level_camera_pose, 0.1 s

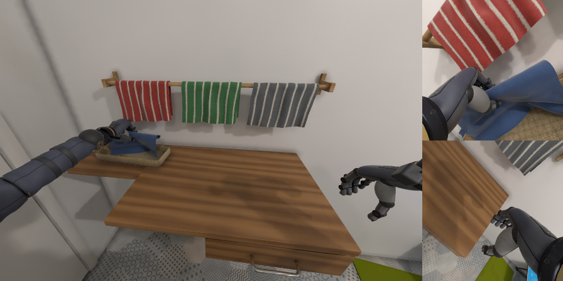R 374 325 277, 0 100 0, -9 0 100, 60, tips 15 9 124, 21 84 125, 4 84 126, -12 85 121, -28 87 109. L -367 324 674, 8 75 66, -9 66 -74, 11, tips 15 -22 125, 22 -49 125, 4 -48 126, -12 -51 121, -27 -60 109. Base. Head 5 28. Camera 1226, 0 47 88, 100 0 0
R593581319500600500491500600060t500500500i500500500m500500500r500500500l500500500 L408581419508575566491566426011t500500500i500500500m500500500r500500500l500500500 B500500500 E500500

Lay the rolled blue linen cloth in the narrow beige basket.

R593581319500600500491500600059l500499500 L408582417507577564491564424000t501487498i499506497m500504497
